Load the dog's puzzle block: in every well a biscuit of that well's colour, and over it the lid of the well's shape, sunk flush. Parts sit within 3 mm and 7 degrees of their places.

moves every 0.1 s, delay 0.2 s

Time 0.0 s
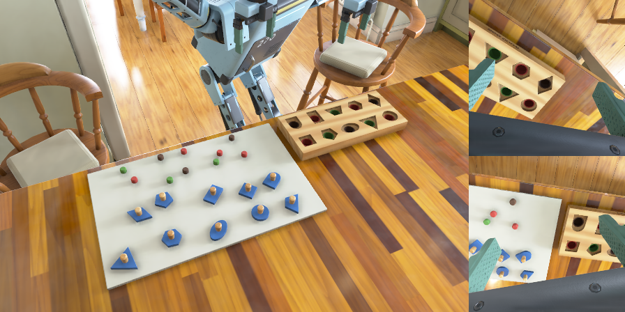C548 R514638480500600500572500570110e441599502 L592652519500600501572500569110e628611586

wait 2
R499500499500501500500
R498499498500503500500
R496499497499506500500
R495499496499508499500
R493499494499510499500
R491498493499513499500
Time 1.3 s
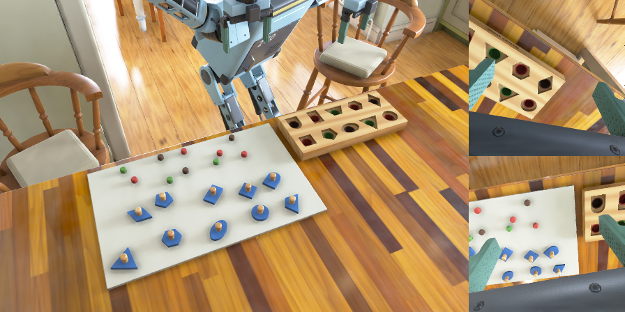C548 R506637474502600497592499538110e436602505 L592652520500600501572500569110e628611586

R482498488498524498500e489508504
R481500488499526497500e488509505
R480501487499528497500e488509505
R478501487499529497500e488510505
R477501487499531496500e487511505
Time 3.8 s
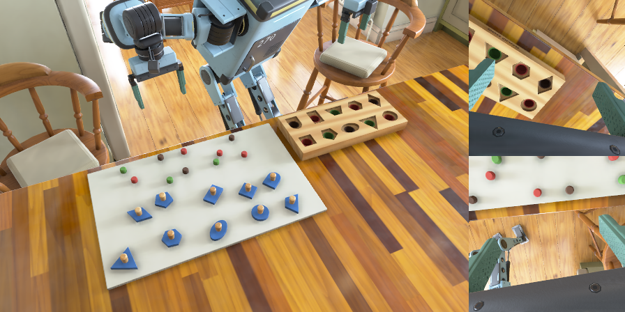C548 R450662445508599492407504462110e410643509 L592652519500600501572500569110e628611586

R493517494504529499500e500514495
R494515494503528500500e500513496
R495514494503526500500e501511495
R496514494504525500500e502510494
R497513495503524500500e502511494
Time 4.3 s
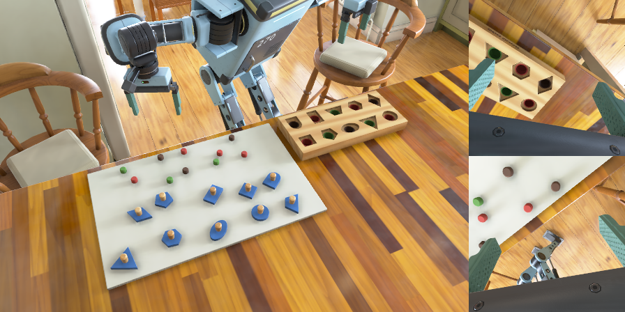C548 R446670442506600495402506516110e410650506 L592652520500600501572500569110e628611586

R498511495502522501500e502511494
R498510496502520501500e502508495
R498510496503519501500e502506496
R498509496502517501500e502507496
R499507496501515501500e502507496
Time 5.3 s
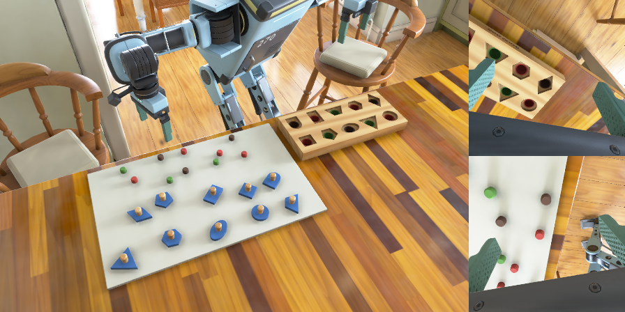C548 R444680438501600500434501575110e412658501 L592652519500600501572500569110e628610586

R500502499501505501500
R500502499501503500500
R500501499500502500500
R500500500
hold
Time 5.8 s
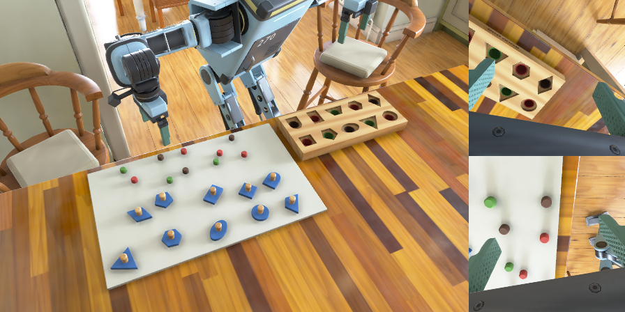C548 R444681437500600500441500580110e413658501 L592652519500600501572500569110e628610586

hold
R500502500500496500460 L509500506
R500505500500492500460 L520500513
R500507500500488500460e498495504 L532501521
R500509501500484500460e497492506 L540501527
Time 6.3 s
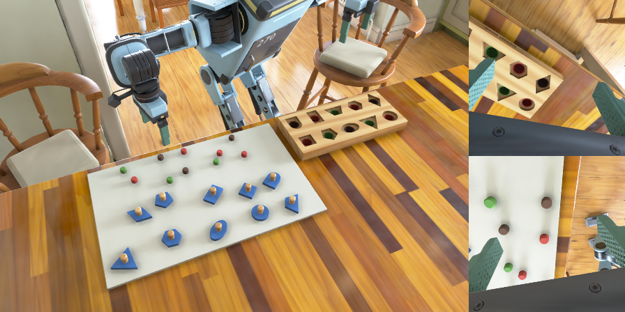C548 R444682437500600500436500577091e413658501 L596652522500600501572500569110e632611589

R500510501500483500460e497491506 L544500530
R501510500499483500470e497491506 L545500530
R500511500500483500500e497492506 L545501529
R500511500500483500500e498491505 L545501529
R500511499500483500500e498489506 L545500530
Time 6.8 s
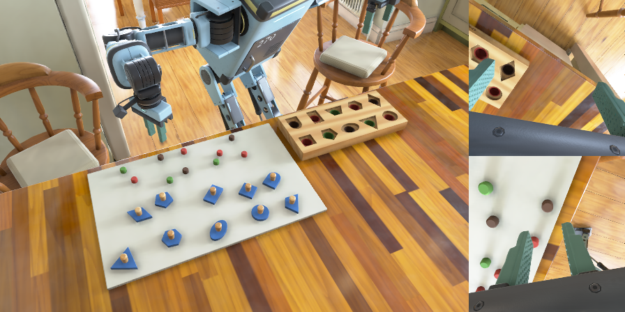C548 R444688437500600500415500553032e411654504 L619653538500600500572500569110e645616608

R500511500500482500500e499494503 L545501530
R500510500500483500500 L545501530
R500511500499483500500 L544501529
R500511500499483500500 L540500526e505508526
R500510500500483500500 L533500522
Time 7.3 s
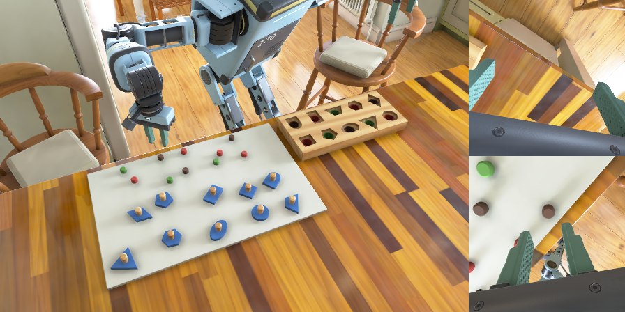C548 R444694437500600500403499523032e410651506 L644653554499600500573500569110e652623626

R500509499500483500500 L523500515500500499500
R500509500500483500500 L514500509
R500506500500486500500 L507500504
R500503500500491500500
R500502500500495500500
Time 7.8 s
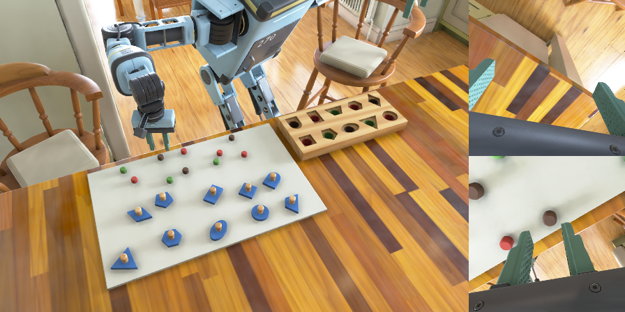C548 R444699437499600500400499492032e410651506 L655653561500600500573500569110e653626633

hold
hold
hold
R498507499
R496514497e500505499
R497516498
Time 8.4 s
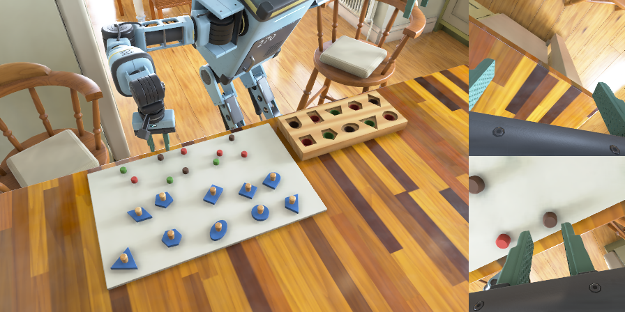C548 R444699437499600500401499487032e410651506 L655653561500600500572500569110e653626633

R499513499
R500509500
R500505500
R500503500
hold
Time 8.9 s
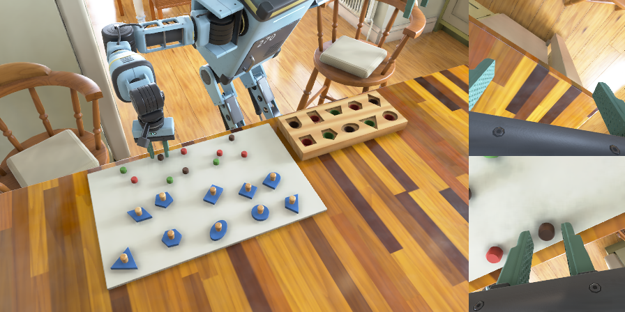C548 R443706436499600500401499487032e410652506 L655653561500600500573500569110e653625633

hold
R500500500500500500482
hold
hold
hold
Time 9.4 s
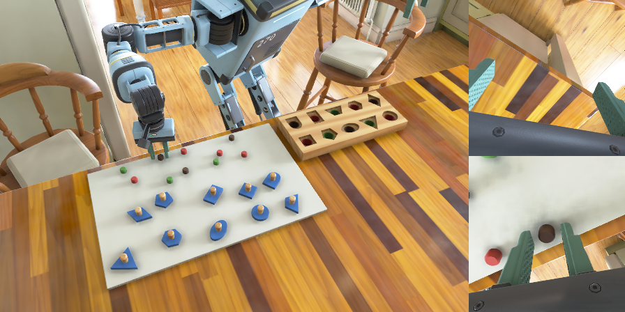C548 R443707436499600500401499487018e410652506 L655653561500600500572500569110e653625633

R500499500
R500493500
R501486501
R507478503500497500500
R516473505500492500500
R530477509500487500500
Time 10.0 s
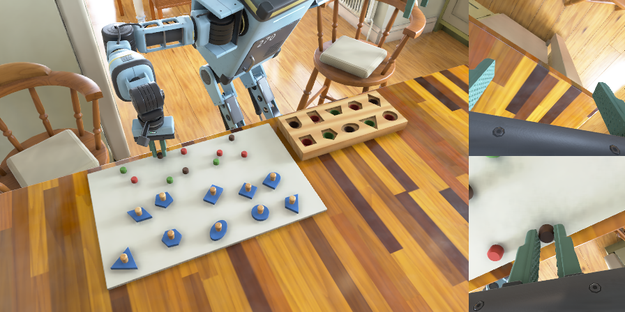C548 R444703437499600500401499487017e410651506 L655653561500600500572500569110e653625633

R540485513500484500500e506504488 L500500500
R545493515500483500500e508504485
R546498515500482500500e510505482
R547500515500482500500
R547500514500482500500
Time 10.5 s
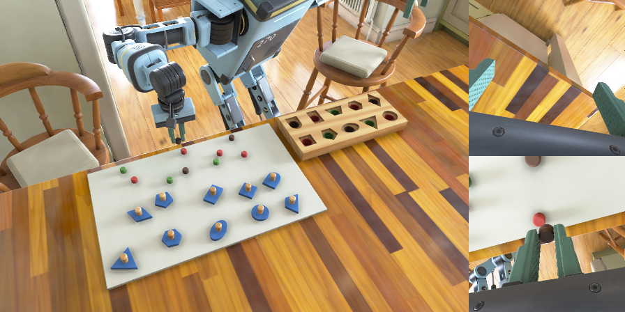C548 R460694442499600500407499464017e412652502 L655653561500600500572500569110e653625633

R547500515501482500500
R546500515501483500500
R546499515500483500500
R547499515500482499500
R547500515500482499500
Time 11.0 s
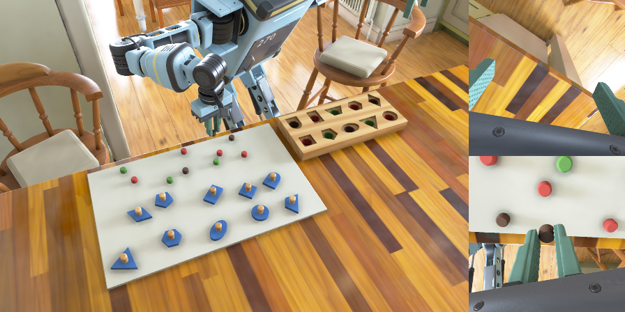C548 R489694451499600500426499432017e424654486 L655653561500600500572500569110e653625633

R546500515500483500500
R546500514500483500500
R547500514500482500500
R547500515500482500500
R547500515500482500500e545503478
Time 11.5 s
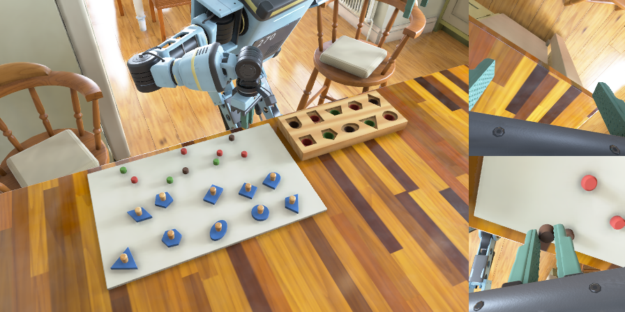C548 R514694460499600500453500412017e443658470 L655653561500600500572500569110e653625633

R546500515500482500500
R545501514500483500500
R541504513500483500500
R534508511501483500500
R521509507500486499500
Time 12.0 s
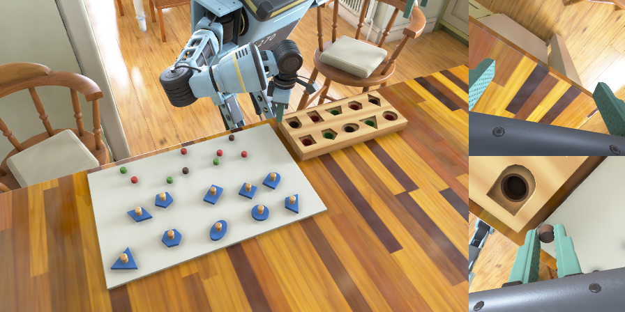C548 R537694467499600500482500402017e463660462 L655653561500600500572500569110e653625633

R510508503500490499500
R503505501500495500500
hold
hold
hold
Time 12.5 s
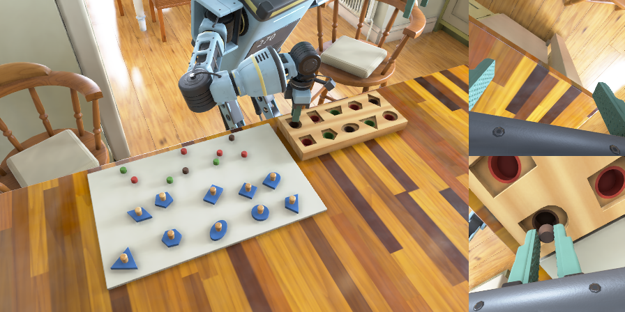C548 R548698471499600500504500400017e474662460 L655653561500600500573500569110e653625633

R500507501
R501514501500500499500
R501516501
R500513500
R500509500
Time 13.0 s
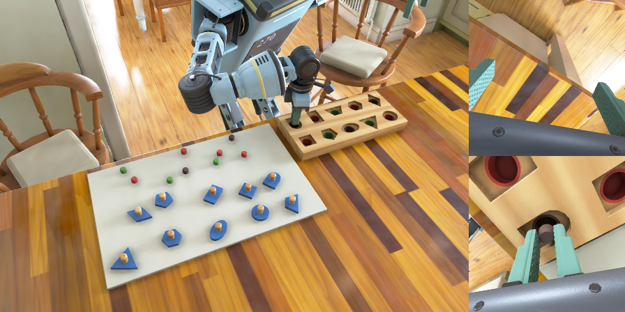C548 R548703471500600500504500400017e473664460 L655653561500600500572500569110e653625633

R500505500
R500503500
R500501500500500500503
hold
hold
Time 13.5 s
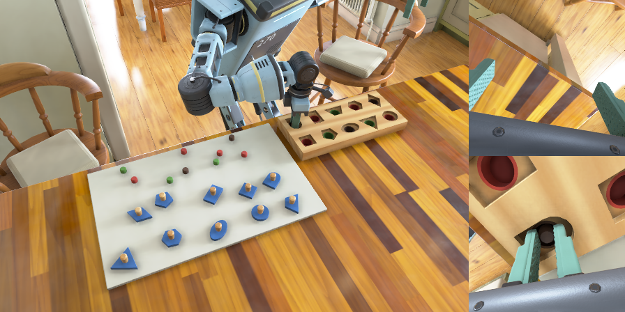C548 R548706471500600500504500400020e473665460 L655653561500600500572500569110e653625633

hold
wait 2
R500490500
R497481499500500500513
R482480495500499500500e484488502
R465484490e465488507
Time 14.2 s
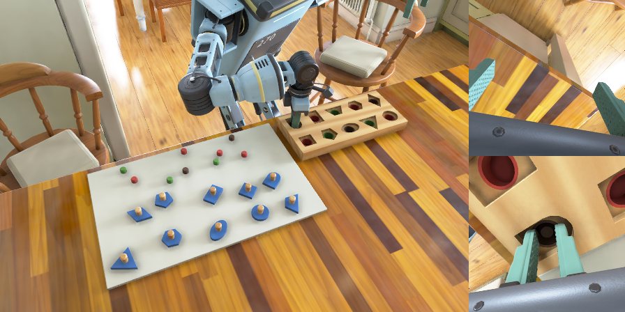C548 R548703471500600500504500400020e473664460 L655653561500600500572500569110e653625633

R453491486500498500500
R449497484501497500500
R448500484501497501500
R449499484500497501500
R449500484500497500500
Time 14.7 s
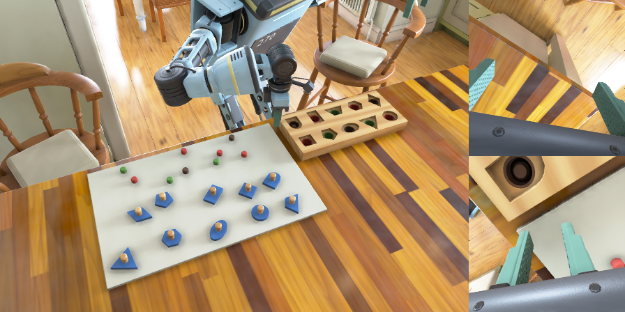C548 R526697464500600501508501400033e448659468 L655653561500600500573500569110e653625634

R449501484500497500500
R448500484500497500500
R449500484500497500500e464493532
R449500484500497500500e470497531
R449500484500497500500e474495531
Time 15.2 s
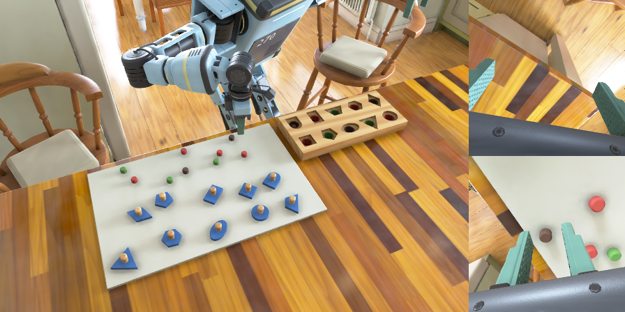C548 R498697455500600500514500401033e425654485 L655653561500600500572500569110e653625634

R449500483500497500500e478493529
R449502484500497501500
R455504485500497501500
R462505488500497501500
R475507492
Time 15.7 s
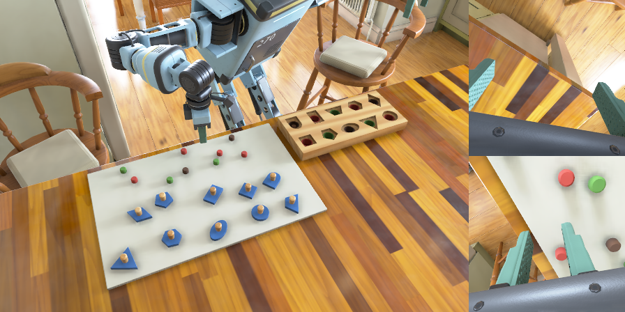C548 R470697446499600500519501402033e414652500 L655653561500600500572500569110e653625633

R487507496499499500500
R495504498
hold
hold
hold
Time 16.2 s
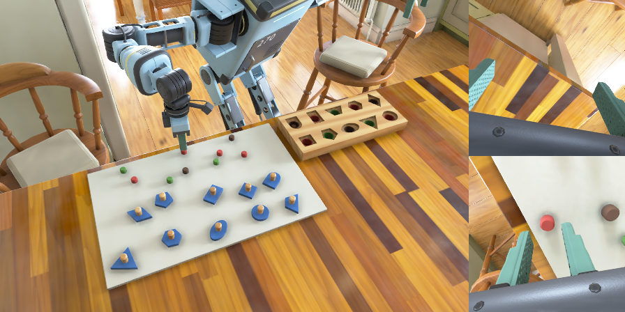C548 R460700443499600500522500402033e412651503 L655653561500600500572500569110e653625633

R500507500
R501514501
R501514501
R500512500
R500508500
R500505500
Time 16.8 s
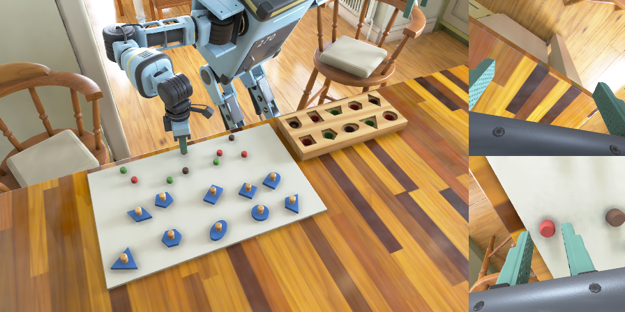C548 R461704443499600500522500402033e412650503 L655653561500600500572500569110e653625633

hold
R500501500
R500500500500500500482
hold
hold
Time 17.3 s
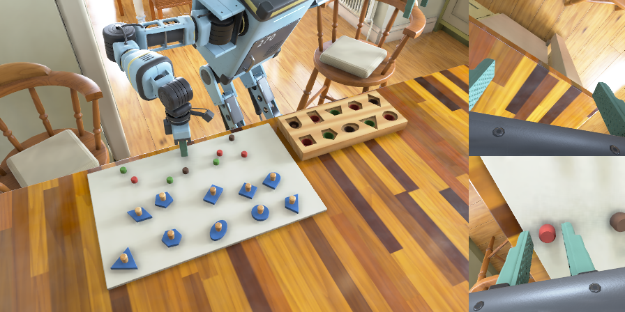C548 R461707443499600500522500402033e412650503 L655653561500600500572500569110e653625633

hold
R500499500
R500494500e501504498
R502486500
R509477501500499500500
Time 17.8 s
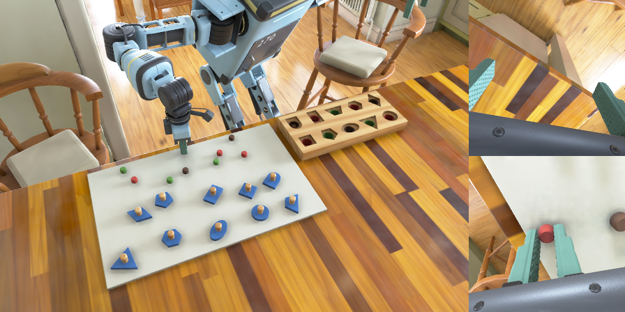C548 R460706443499600500522500402017e412650503 L655653561500600500572500569110e653625633

R519472502
R534477503500498500500
R546486503500497500500
R551493503501497500500
R553497504501498500500
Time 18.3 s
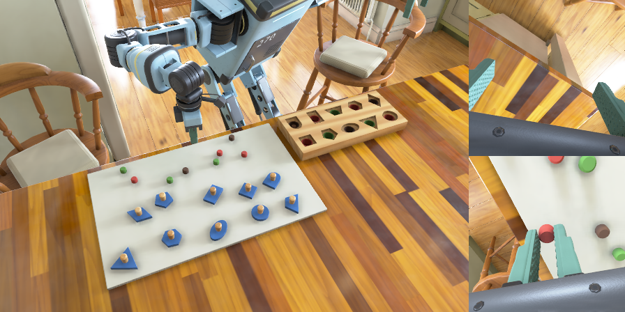C548 R472695444499600500524500403017e415652498 L655653561500600500572500569110e653625633

R553500504500498500500
R553500504500497500500
R553500504
R553500504500498500500
R553500504499497500500e542506473
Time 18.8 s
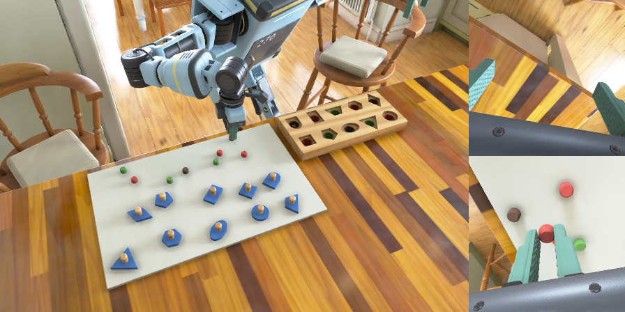C548 R504694447499600501529501404017e435657476 L655653561500600500572500569110e653625633

R553499504499497500500
R552499504500498500500
R552501504500498500500
R553501503500498499500e549501485
R552501504500497499500e546493489
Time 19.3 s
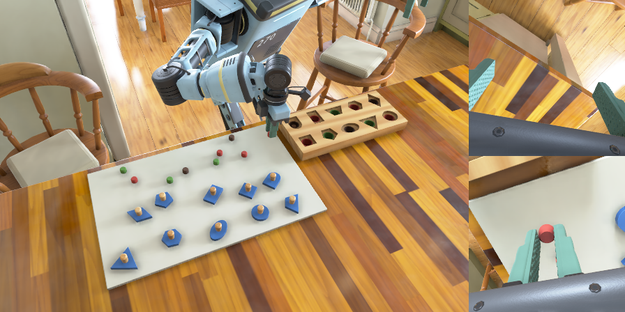C548 R533694449499600500533501406017e461661463 L655653561500600500572500569110e653625633

R546503503e540494493
R538506503499498499500e533498496
R524511502500498500500
R512510500500498500500
hold
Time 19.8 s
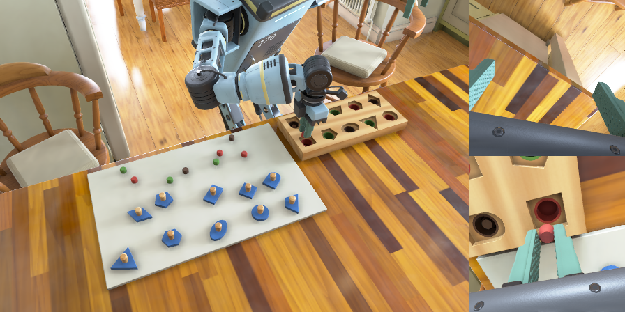C548 R555697451499600501537501407017e481659459 L655653561500600500572500569110e653626633

R500502500
hold
hold
hold
R500502500
R500505500
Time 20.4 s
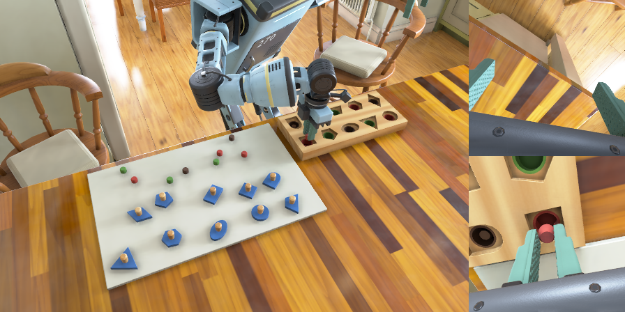C548 R556699451499600500538501408017e481660459 L655653561500600500572500569110e653626633

R500506501
R500506501500500499500
R500505500
R500505500
R500506500
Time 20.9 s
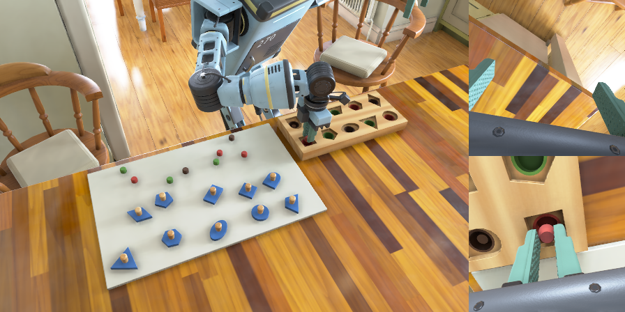C548 R556702451500600500538500408017e481661459 L655653561500600500573500569110e653626633

R500506500
R500506500
R500506500
R500505500
R500504500
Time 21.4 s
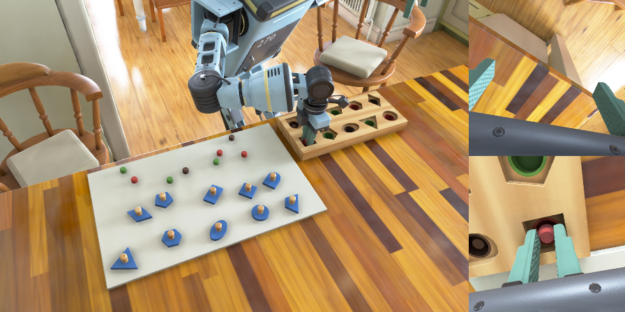C548 R556705451500600501538500408017e480663459 L655653561500600500572500569110e653626633

hold
R500501500500500500503
hold
hold
hold
